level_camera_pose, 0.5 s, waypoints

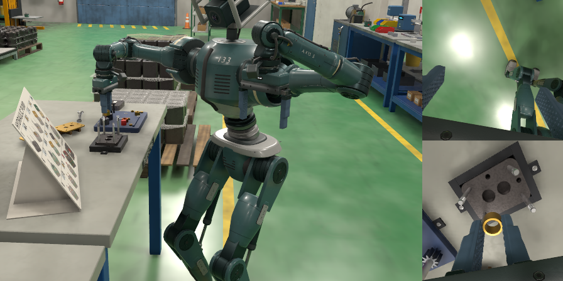R -381 478 1701, 0 100 0, -29 0 -96, 23. L 139 329 1121, 1 100 -1, -76 1 65, 110. Base. Camera 623, 1 33 94, 100 -3 0
R405620675500600500471500404023 L535582530501600499424501565110 B500500500

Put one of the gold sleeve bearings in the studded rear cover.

R407635668501600500472500404000 L535582530501600499424502565110
